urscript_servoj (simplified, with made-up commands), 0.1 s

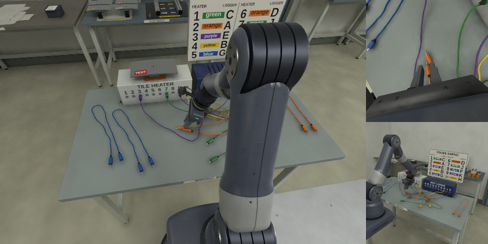R joints 4 34 96 30 50 -100, 497 64 54, 9 37 -93, 97 -24 0, 18. Torso joints 447. Base. Head -9 50. Camera 17 161 648, 63 -11 -77, -15 -99 1
servoj([0.0753, 0.6006, 1.6749, 0.5237, 0.8735, -1.7470])
rq_move(213)
set_torso([0.447])
set_base([0.000, 0.000, 0.0000])
set_head([-0.1513, 0.8789])

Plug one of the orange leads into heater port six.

servoj([0.0886, 0.5910, 1.7002, 0.5430, 0.8509, -1.7371])
